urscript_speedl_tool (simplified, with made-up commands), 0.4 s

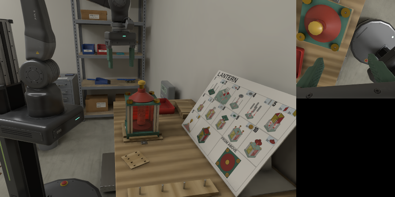R -102 116 747, 0 100 0, -83 0 -55, 79. Base. Camera 406, 1 32 95, 100 -3 0

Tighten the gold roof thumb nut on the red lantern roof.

speedl(in_tool([-0.097, 0.107, -0.029, 0.00, 0.00, 0.00]), a=5)
rq_move(47)
set_base([0.000, 0.000, 0.000])
